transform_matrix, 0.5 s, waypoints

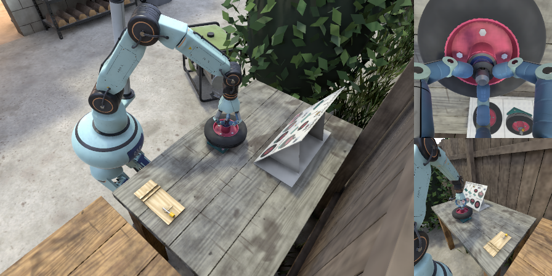R 461 144 969, 1 0 -100, 74 67 1, 24, tips 0 -23 133, 19 12 133, -14 8 132. Base. Camera 626 -674 1769, -20 64 -74, 95 32 2
matrix: -0.674 0.738 0.009 0.461 0.738 0.674 -0.001 0.144 -0.007 0.007 -1.000 0.969; gripper: 0.024; thumb: 0.000 -0.023 0.133; index: 0.019 0.012 0.133; middle: -0.014 0.008 0.132
base: 0.000 0.000 0.000

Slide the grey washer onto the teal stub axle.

matrix: -0.674 0.738 0.010 0.461 0.738 0.674 0.000 0.144 -0.007 0.007 -1.000 0.966; gripper: 0.033; thumb: 0.000 -0.028 0.133; index: 0.023 0.014 0.133; middle: -0.018 0.011 0.132
